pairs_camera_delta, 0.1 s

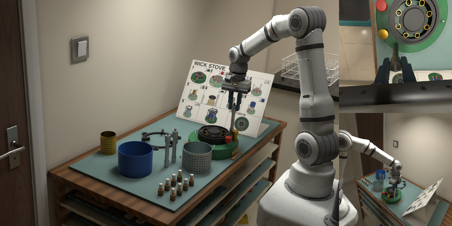R 269 -25 1809, -4 93 37, -89 -20 41, 21. Base. Camera 815, 5 -93 -36

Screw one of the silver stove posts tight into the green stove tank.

position x=+0 y=+0 z=+0 rotation rx=-1.4 ry=+27.0 rz=+10.6 grip=-5
